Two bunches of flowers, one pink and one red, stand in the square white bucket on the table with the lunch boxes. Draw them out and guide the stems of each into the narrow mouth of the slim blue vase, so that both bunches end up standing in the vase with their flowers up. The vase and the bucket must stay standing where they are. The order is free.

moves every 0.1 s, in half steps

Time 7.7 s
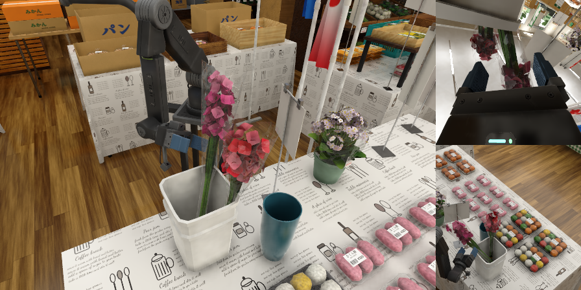C536 R487613402584496446548552571086

R507500496
hold
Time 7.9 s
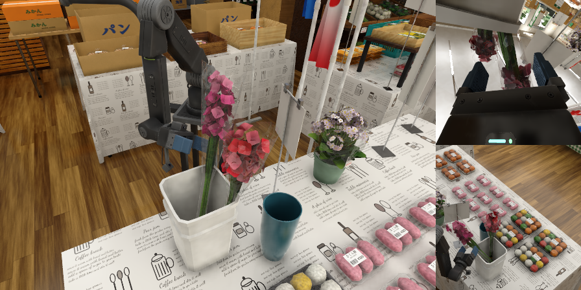C536 R488613402584497446548552571086

hold
hold
R509500495500500500496
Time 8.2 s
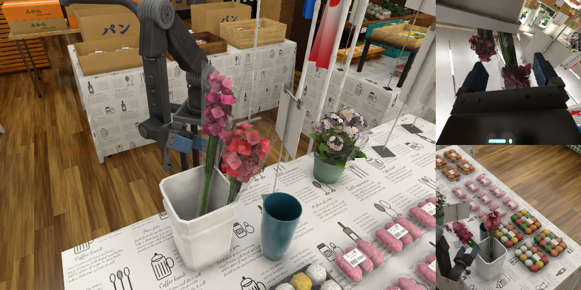C536 R488613402584497445548551571086

R517500490
R530502484
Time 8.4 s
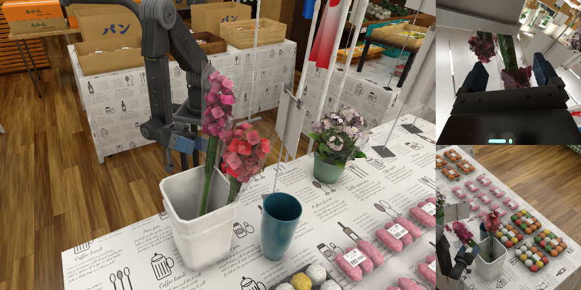C536 R490613401584497446548552571085

R539502479498500501500
R544500476498500501496
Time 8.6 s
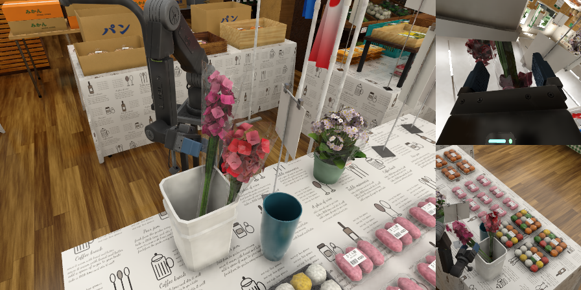C536 R494613398584497446548552571078

R542500477
R534500479500500500496
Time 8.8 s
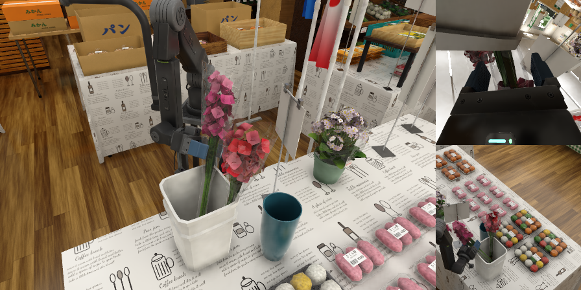C536 R499613396584497446548552571074

R524500485
R512500493498500501496
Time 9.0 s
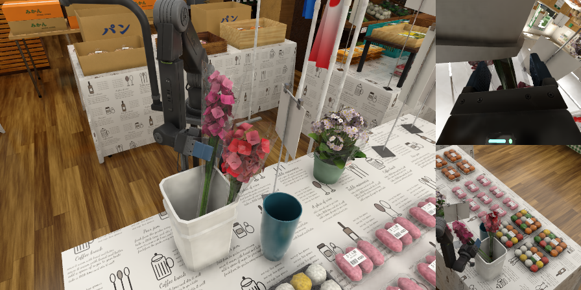C536 R501613394584497446548552571071

hold
R501502502501500502496
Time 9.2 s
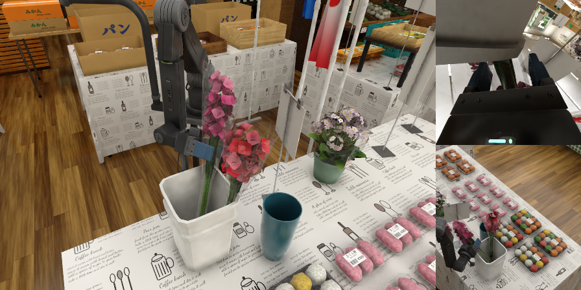C536 R501613394584497446547553570069

hold
hold
hold
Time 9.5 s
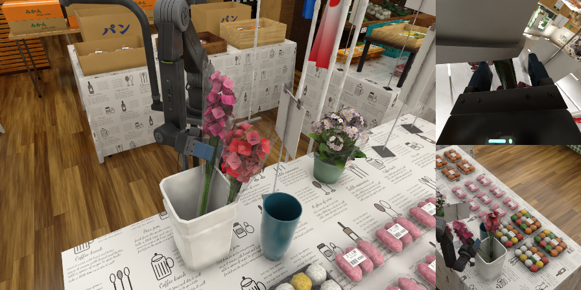C536 R501613394584497446547553570069

R503500501502500499496
hold
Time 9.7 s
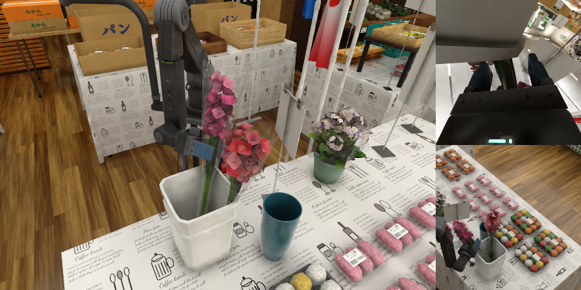C536 R501613394584497446547553570069

hold
R500500500
hold
R501492502
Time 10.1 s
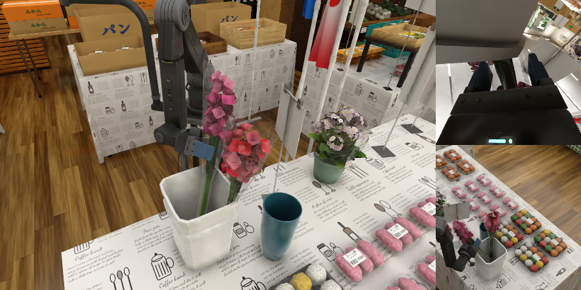C536 R501613394584497446547553570069

R502478503
R500460504503500498500
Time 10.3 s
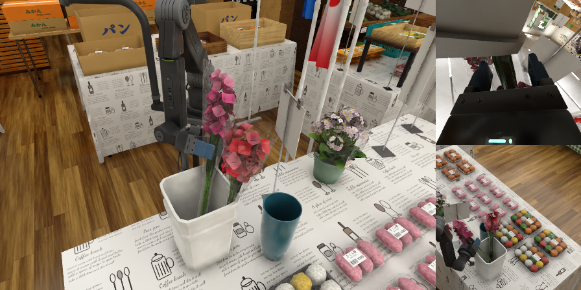C536 R501611395584497446548552571069

R499446503509500495500
R496442498518500491500
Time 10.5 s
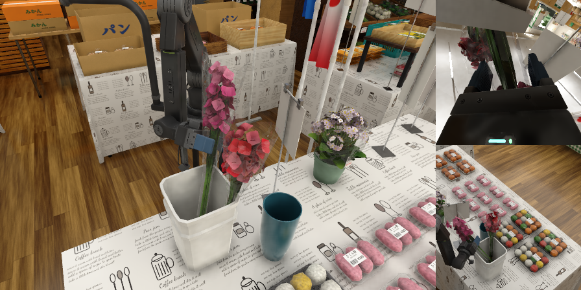C536 R501606395584498446548549573069

R490448492528502488500
R489444481529504487500
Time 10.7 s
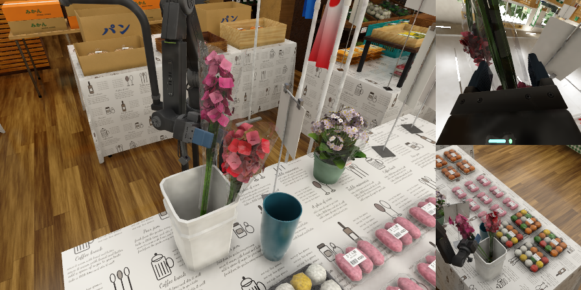C536 R500600394584500445550539577069

R493430474525504487500
R505412474515502491500
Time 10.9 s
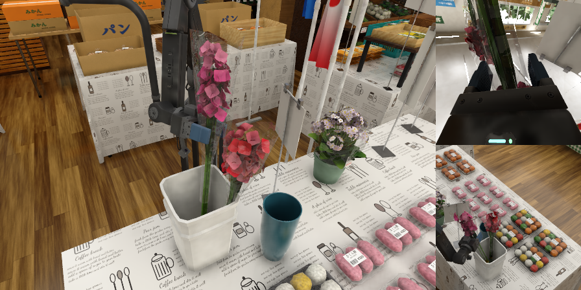C536 R500593392583502444553529580068

R521402480505500497500
R529400487500498504500
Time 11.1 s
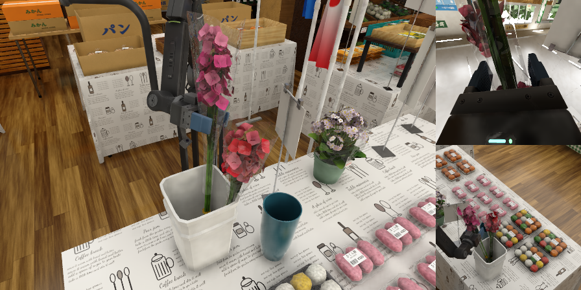C536 R502583390583503444553525581068

R534400491501498509500
R537400492502502511500
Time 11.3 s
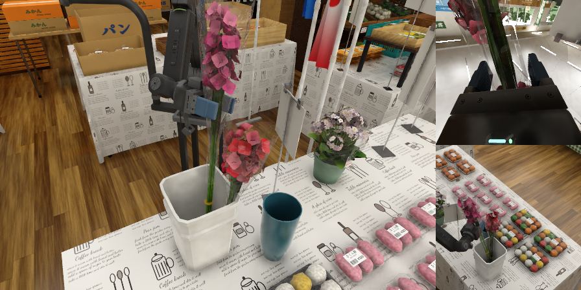C536 R505573388583506445552526581068

R540402492503504512500
R541404491506508513500
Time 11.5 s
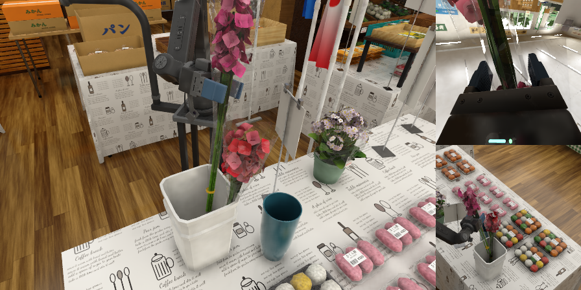C536 R509562388582510444552528581068

R545408489508512514500
R551412488510516513500
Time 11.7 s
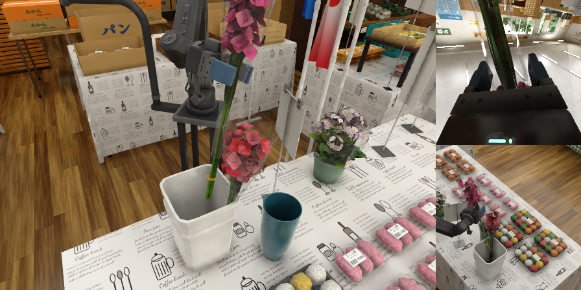C536 R514552387579517441554528580068

R559418485512518509500
R570432481515522502500
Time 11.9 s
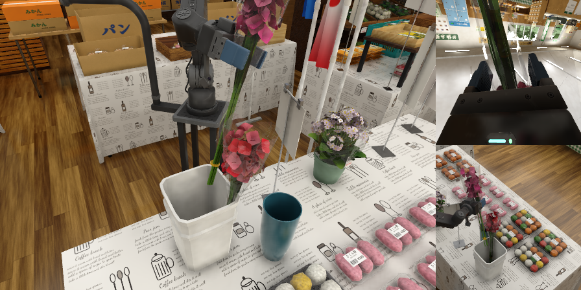C536 R520544385574523437558526577068

R583454475519524496500
R586478464518522491500
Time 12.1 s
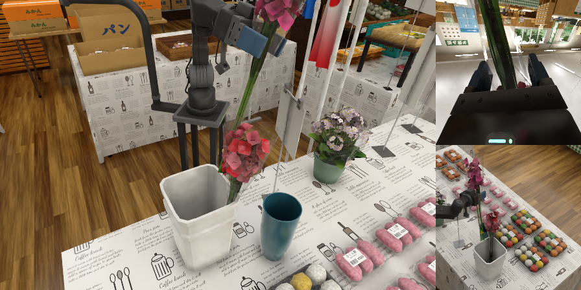C536 R529538383568527432565521573068

R580496451514518489500
R564504452510514489500
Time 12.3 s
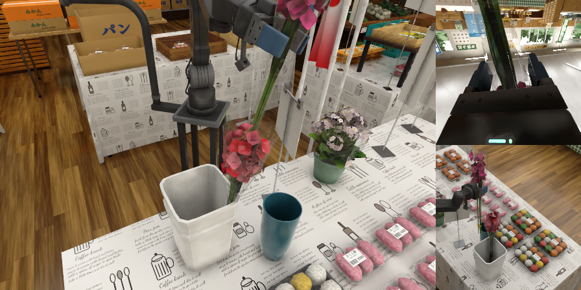C536 R537537378565528429570514570068

R543508460506510494500
R524508474
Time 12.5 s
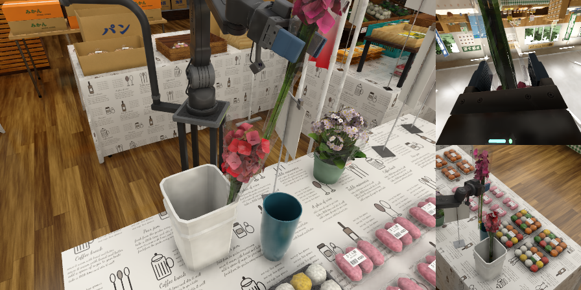C536 R543538374563528427574510567068

R509506488502502499500
hold
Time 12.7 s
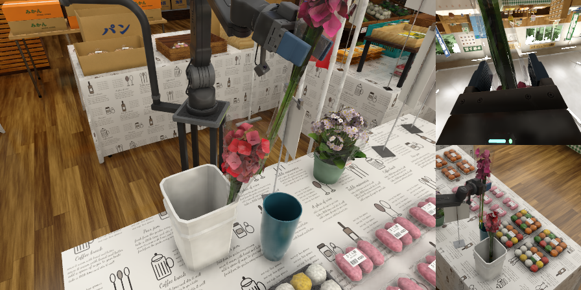C536 R544538372562528427574510566068

hold
hold
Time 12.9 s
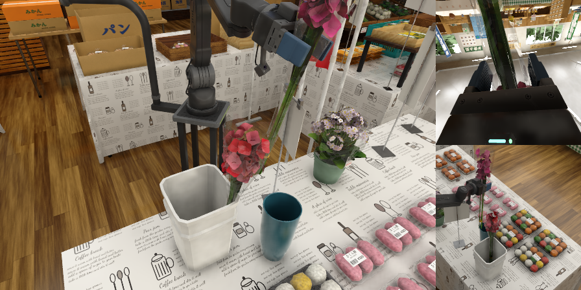C536 R544538372562528427574510566068

R500500500
R505500492
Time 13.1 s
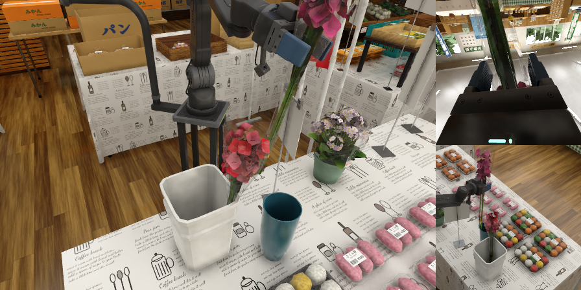C536 R544538372562528427574510566068

R514502480499504498500
R528506462500508496500
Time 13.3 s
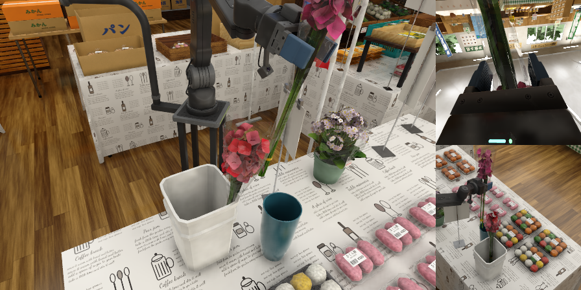C536 R546539369561527426575509565068

R542510442500510493500
R546524437500512493500
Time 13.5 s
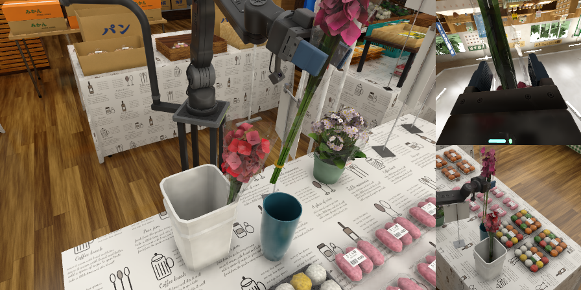C536 R551540362559525423578507562068

R540538446499510494500
R527552463501506497500
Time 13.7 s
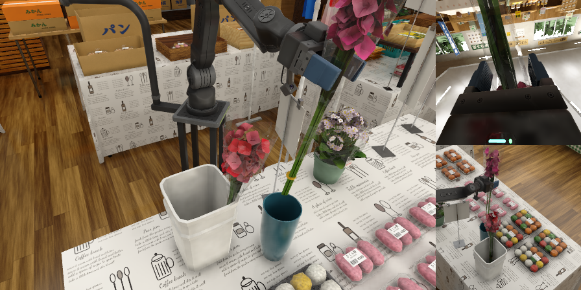C536 R554545357557524421580505560068

R513564483502504499500
R503572498
